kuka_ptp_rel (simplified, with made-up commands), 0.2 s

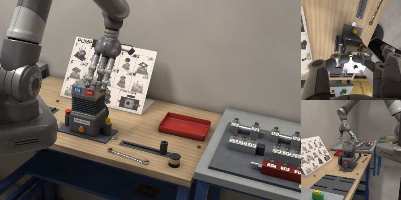R joints -44 20 -14 108 -13 74 134, 442 255 1003, -17 -5 -98, -61 -78 14, 5, tips 0 -16 158, 30 95 176, 0 13 161, -30 95 176. Torso joints 747. Base. Camera -184 -1186 1596, 47 79 -39, 88 -47 9

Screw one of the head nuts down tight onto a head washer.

PTP_REL {A1 -0.01, A2 -0.19, A3 0.03, A4 0.25, A5 -0.04, A6 -0.19, A7 -0.04}
GRIP(0.3)
SET_thumb({thumb_x 0.0, thumb_y -2.1, thumb_z 1.8})
SET_middle({middle_x 0.0, middle_y 3.1, middle_z 2.4})
